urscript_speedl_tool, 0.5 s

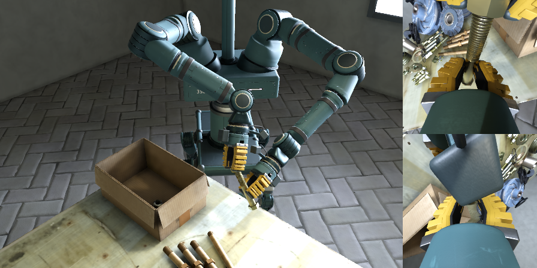R 76 731 887, -14 83 -54, 40 -45 -79, 28. L 121 814 862, -67 41 -62, -43 46 77, 16. Camera 933, -2 57 82, 100 3 0

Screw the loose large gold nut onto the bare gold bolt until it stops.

speedl(in_tool([-0.007, -0.002, -0.011, 0.21, 0.00, 0.31]), a=5) # right
rq_move(190) # right
speedl(in_tool([0.000, 0.000, 0.000, 0.00, 0.00, 0.00]), a=5) # left
rq_move(234) # left
